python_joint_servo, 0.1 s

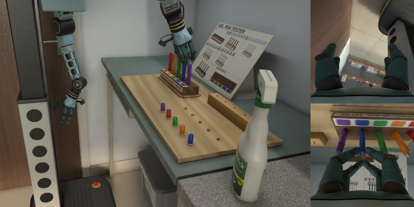R joints 79 52 -101 113 51 -65 -19, 504 -179 1060, 42 2 -91, -4 100 0, 8, tips 19 -11 130, 19 13 131, -19 7 130, -19 -4 131. L joints -12 21 -51 44 -147 48 -46, -20 283 643, -51 8 -86, 27 -93 -25, 112, tips 19 66 131, 19 -66 131, -19 -66 131, -19 66 131. Torso joints 899. Base. Camera 15 -1149 1323, 32 86 -40, 94 -32 5
right.servo_j([1.384, 0.900, -1.767, 1.977, 0.892, -1.127, -0.336])
right.gripper.move(0.008)
right.move_thumb(0.019, -0.011, 0.130)
right.move_index(0.019, 0.013, 0.131)
right.move_middle(-0.019, 0.007, 0.130)
right.move_ring(-0.019, -0.004, 0.131)
left.servo_j([-0.214, 0.371, -0.886, 0.764, -2.563, 0.843, -0.803])
left.gripper.move(0.112)
left.move_thumb(0.019, 0.066, 0.131)
left.move_index(0.019, -0.066, 0.131)
left.move_middle(-0.019, -0.066, 0.131)
left.move_ring(-0.019, 0.066, 0.131)
torso.move(0.899)
base.move(0.000, 0.000, 0.000)

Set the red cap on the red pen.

right.servo_j([1.374, 0.874, -1.756, 1.966, 0.876, -1.183, -0.225])
right.gripper.move(0.000)
right.move_thumb(0.019, 0.002, 0.124)
right.move_index(0.019, -0.007, 0.121)
right.move_middle(-0.019, -0.014, 0.119)
right.move_ring(-0.019, 0.017, 0.118)
